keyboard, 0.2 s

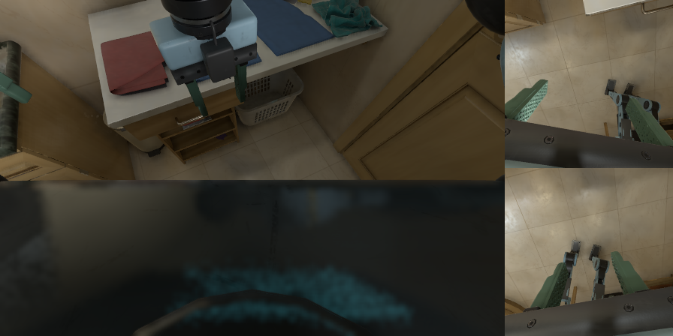R -54 232 218, 0 100 0, 90 0 45, 61. L -450 216 218, 0 100 0, 100 0 0, 110. Base. Head 0 69. Camera 1255, 0 93 36, 100 0 0

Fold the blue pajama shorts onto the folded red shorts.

R> a11 f33 s14 q6
